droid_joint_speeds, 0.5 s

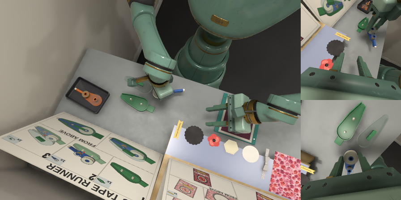R joints 32 8 -42 90 77 -135 130, 419 -76 63, -1 1 -100, -57 -82 0, 43. L joints 29 46 -51 109 80 -59 -8, 423 126 103, 27 -61 -74, -91 -41 0, 40. Torso joints 457. Base. Camera 642 27 746, -25 -16 -95, -50 87 -1

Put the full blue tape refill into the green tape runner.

[0.11, 0.20, -0.03, -0.09, 0.05, 0.23, -1.28, 0.69, 0.00, 0.00, 0.00, 0.00, 0.00, 0.00, 0.00, 0.64, 0.000, 0.000, 0.000, 0.000]
